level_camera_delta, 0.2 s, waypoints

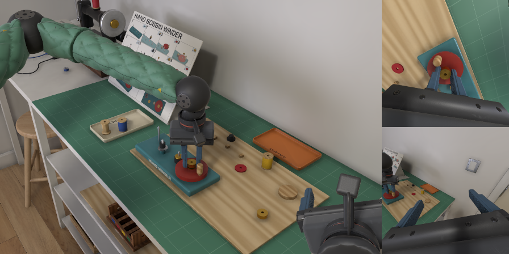R 249 416 457, 34 17 92, 87 -43 -25, 110. L 5 651 828, 0 100 0, -100 0 3, 24. Camera 716, 0 54 84, 100 -1 0

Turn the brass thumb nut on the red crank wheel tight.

R500500500500500500500 L501501501500467500509
